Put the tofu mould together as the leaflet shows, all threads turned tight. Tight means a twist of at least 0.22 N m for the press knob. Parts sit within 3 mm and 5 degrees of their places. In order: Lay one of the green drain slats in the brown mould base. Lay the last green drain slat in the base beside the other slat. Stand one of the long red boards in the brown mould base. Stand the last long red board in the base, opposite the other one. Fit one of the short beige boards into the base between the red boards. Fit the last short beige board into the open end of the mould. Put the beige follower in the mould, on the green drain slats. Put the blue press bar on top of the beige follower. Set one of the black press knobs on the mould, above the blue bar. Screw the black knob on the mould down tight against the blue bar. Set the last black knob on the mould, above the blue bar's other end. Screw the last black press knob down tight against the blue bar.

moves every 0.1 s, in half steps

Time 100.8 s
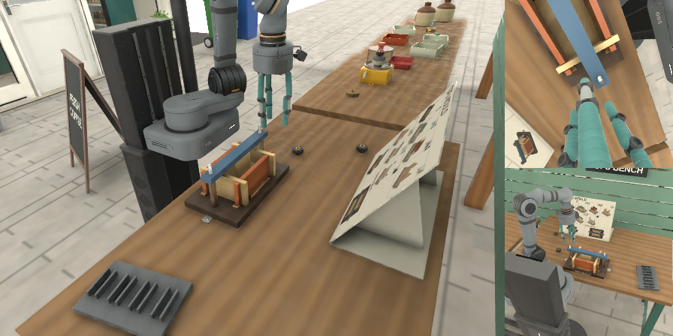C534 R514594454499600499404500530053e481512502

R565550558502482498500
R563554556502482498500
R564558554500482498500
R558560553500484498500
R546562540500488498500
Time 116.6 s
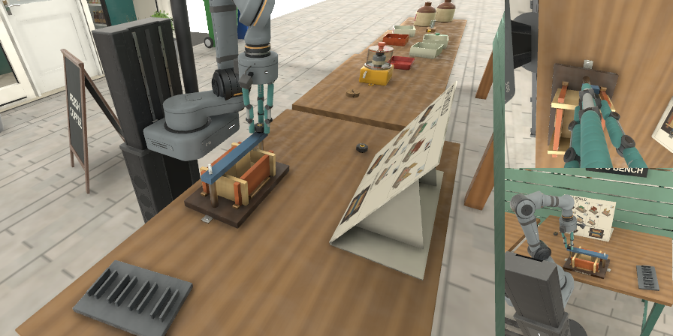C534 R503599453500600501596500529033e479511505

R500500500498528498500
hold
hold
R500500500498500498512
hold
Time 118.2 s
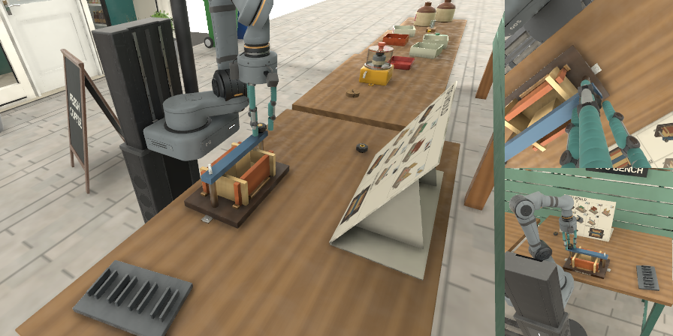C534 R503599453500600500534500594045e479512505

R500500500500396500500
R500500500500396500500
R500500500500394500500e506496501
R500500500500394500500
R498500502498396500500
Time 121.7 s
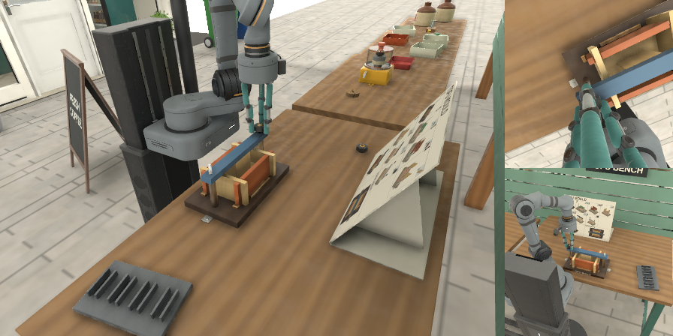C534 R503599453500600500465500406033e479512505

R500500500500600498500
R500500500502602498500
R500500500500602498500
R500500500500602498500
R500500500500602498500
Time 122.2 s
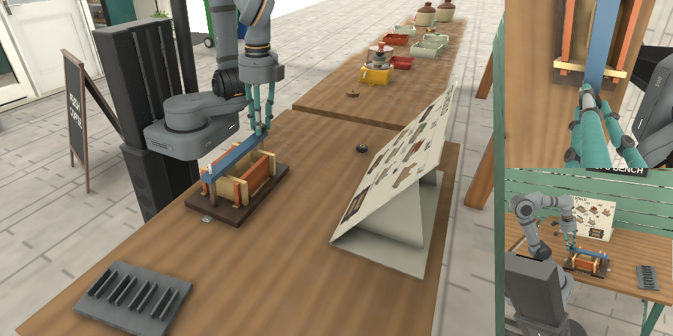C534 R503599453500600500403500475033e479512505

R500500500500602498500
R500500500501602496500
R500500500501600496500
R500500500501600496500
R500500500500602498500
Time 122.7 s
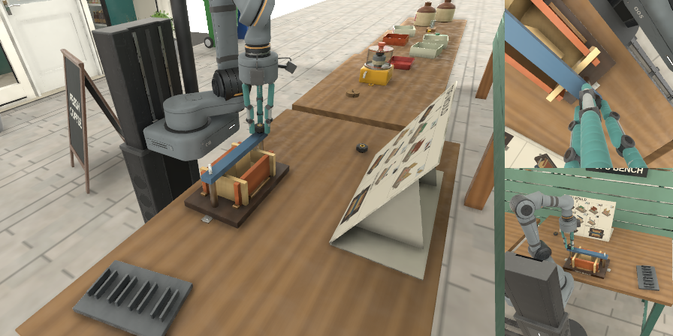C534 R503599453500600500424499565033e479512505

R500500500498602498500
R500500500498602498500
R500500500498602498500
R500500500498600498500
R500500500498600498500
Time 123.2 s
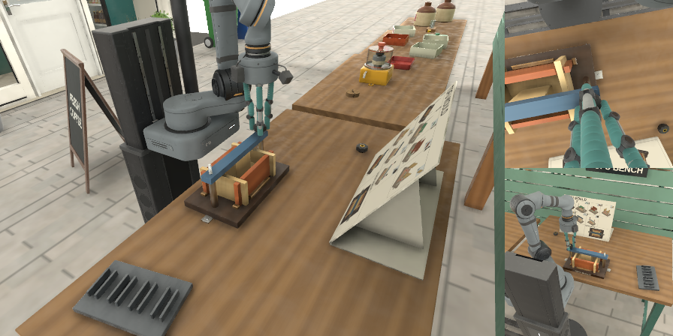C534 R503599453499600501509499600033e479512505

R500500500498602498500
R500500500498602498500
R500500500498602498500
R500500500498600498500
R500500500498584498500
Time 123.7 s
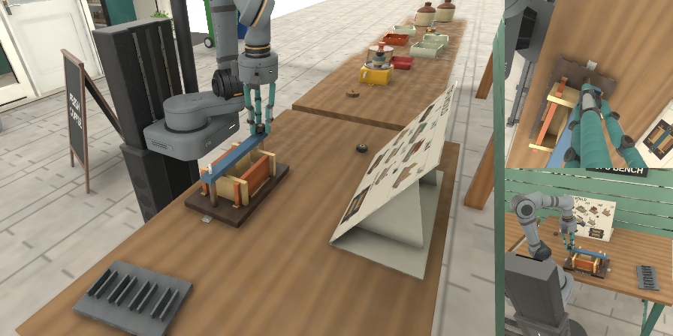C534 R503599453500600501586500551033e479512505

R500500500498546498500
hold
hold
R500500500498500498512
hold
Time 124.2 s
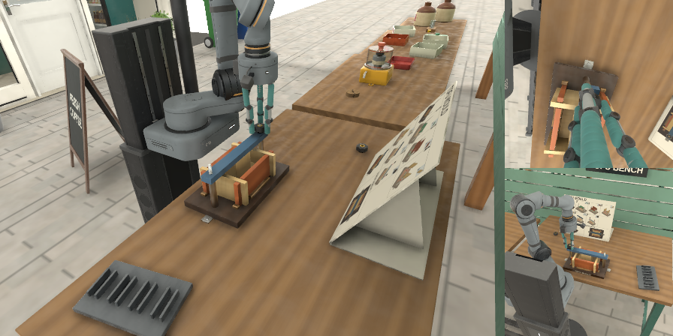C534 R503599453500600501592499540036e479512505

hold
R500500500498500500500
R500500500498498500500
R500500500500466500500
R500500500500424500500
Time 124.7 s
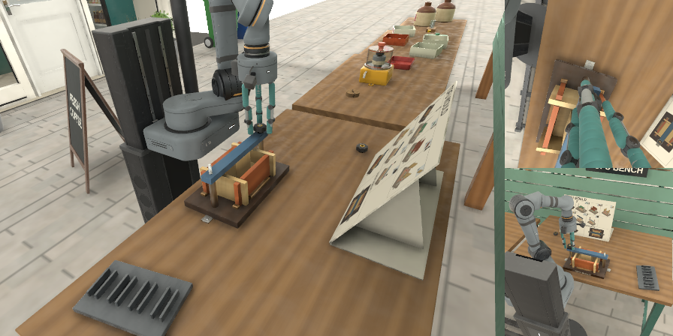C534 R503599453501600500583499556045e479512505

R500500498500404502500
R500500500498400502500
R500500500500398500500
R500500500500398500500
R500500498500398500500
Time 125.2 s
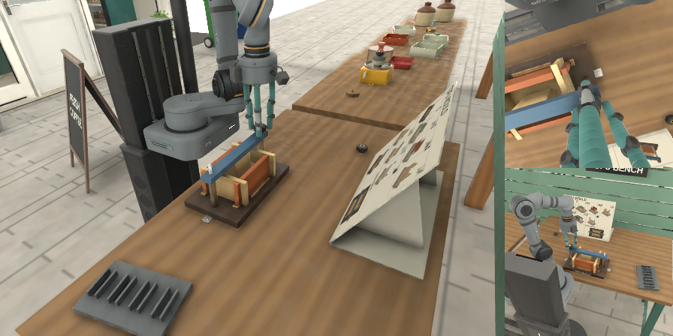C534 R503599453501600500502500600045e479512505

R500500500500398500500e504496503
R500500502500398502500
R500500502498400502500
R500500498498400500500
R500500498500398500500
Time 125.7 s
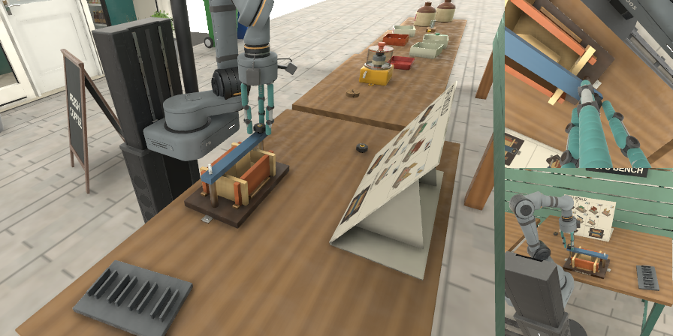C534 R503599453501600500419501559045e479511506

R500500500500398500500
R500500500500398502500
R500500500500400502500
R500500500500400500500
R500500500500398500500
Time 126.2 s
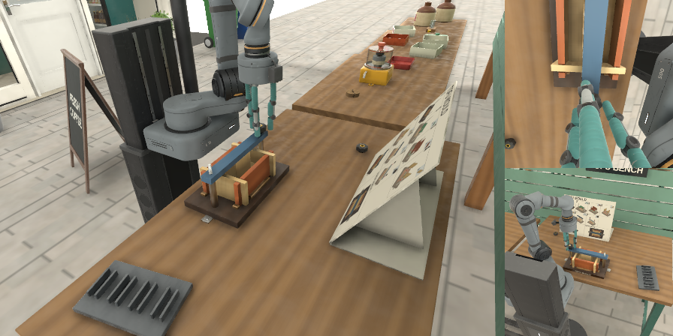C534 R503599453501600500406501467045e479512505

R498500500500398500500
R500500500500398502500
R500500500498400502500
R500500500500400500500
R500500500500398500500
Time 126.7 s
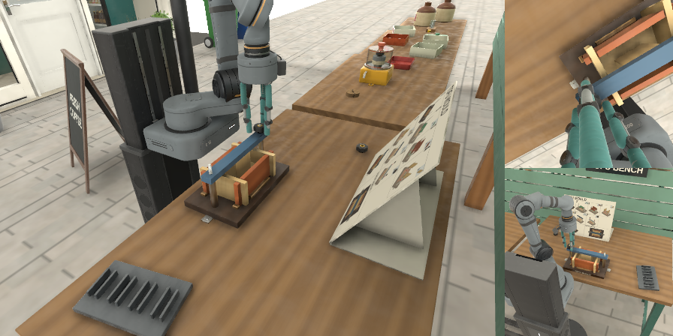C534 R503599453501600500473500404045e479512505

R500502500500398502500
R500502500500402502500e504496499
R500500500500434500500
R500498500500474500500
hold
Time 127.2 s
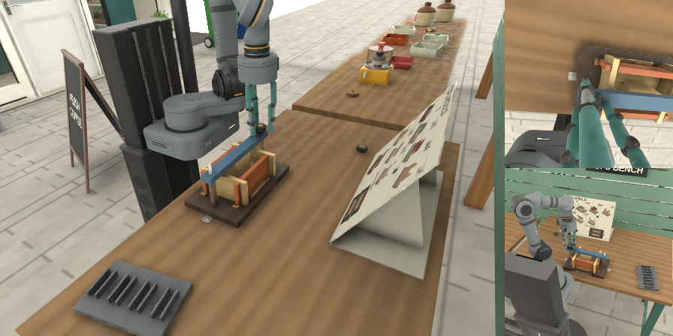C534 R503599453501600500532500405045e479512505

hold
R500500502500500500477
hold
hold
hold
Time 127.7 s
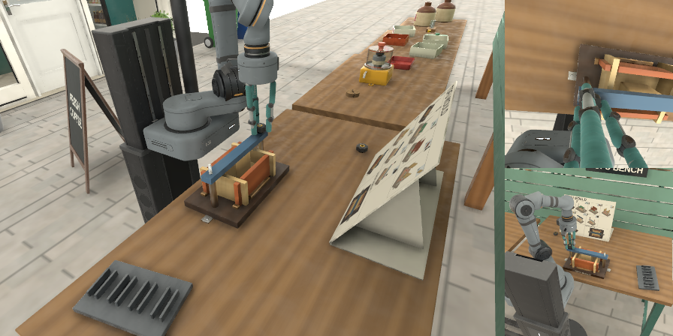C534 R503599453501600500532500405034e479512505

hold
hold
hold
hold
R500500500500504500500
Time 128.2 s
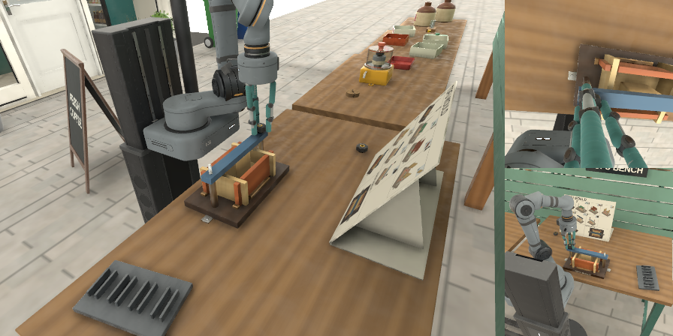C534 R503599453501600500531500405033e479512505

R500500500500536500500
R500502500500578500500
R500502500500600498500
R500502500500604498500
R500502500500604498500
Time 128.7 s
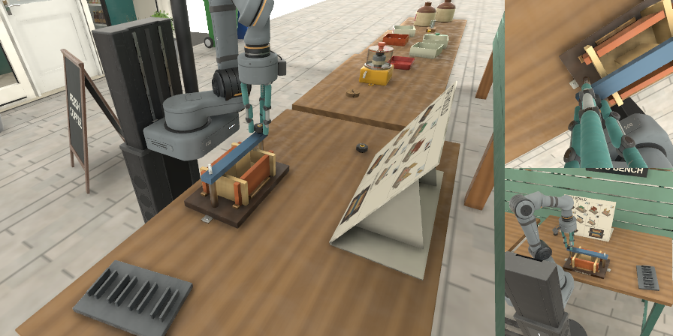C534 R503599453500600500455500411033e479512505

R500502500500606498500
R500502500500606498500
R500502500500604498500
R500502500500604498500
R500502500501606496500
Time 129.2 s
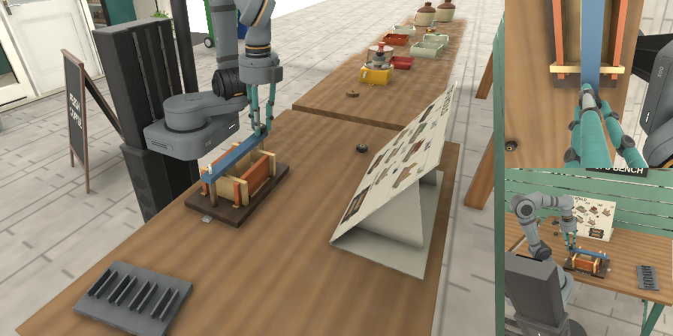C534 R503599453499600500401499489033e479511505

R500502500501606496500
R500502500500606498500
R500502500498606498500
R500502500498604498500
R500502500498604498500
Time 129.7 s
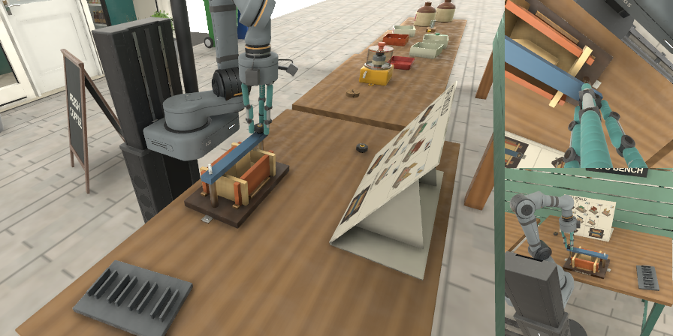C534 R503599453499600500437499578033e479511505

R500502500498606498500
R500502500498606498500
R500502500498606498500
R500502500498606498500
R500502500498604498500
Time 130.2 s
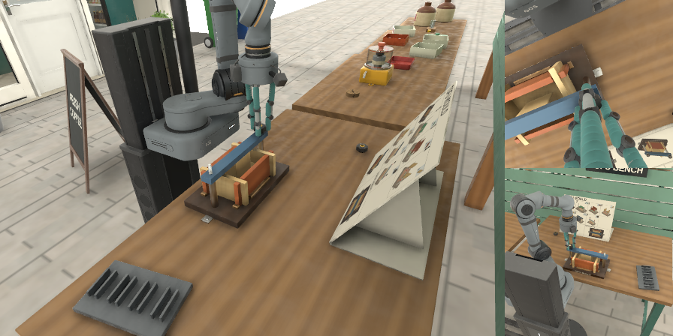C534 R503599453500600501531499595033e479511504

R500502500498604498500
R500502500498606498500
R500502500498606498500
R500502500498602498500
R500502500498570498500
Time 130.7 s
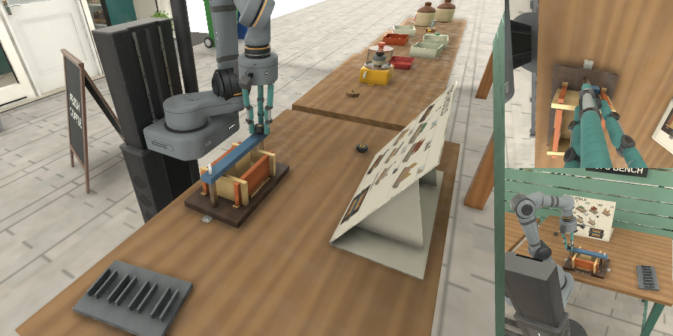C534 R503599453500600501595500530033e479511504

R500502500498528498500
hold
hold
R500502500498500500512
hold
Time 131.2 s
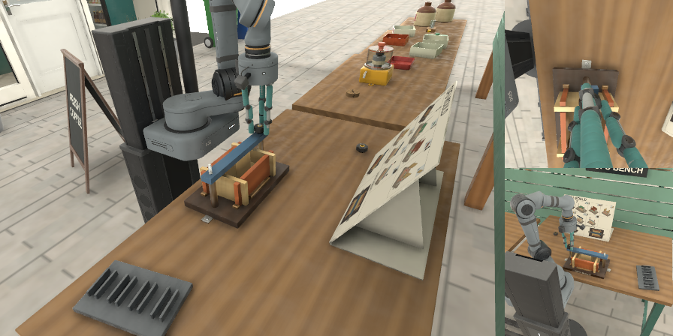C534 R503599453500600501597500524037e479511504

hold
R500500500498498498500
R500498500498482498500
R500498500498444500500
R500500500500410502500
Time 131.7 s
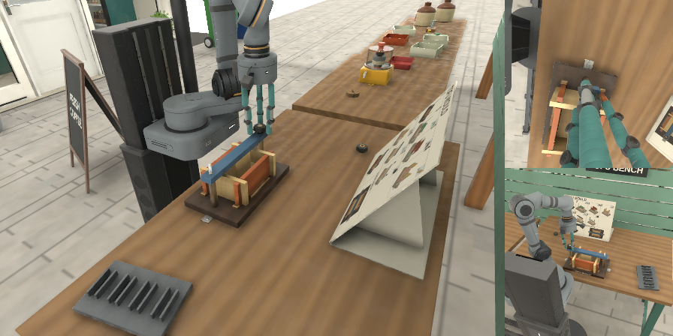C534 R503599453501600500586500550045e479511506

R500502498500396502500
R500502498500396500500
R500500500500396500500
R500500502500396500500
R500500500500396500500
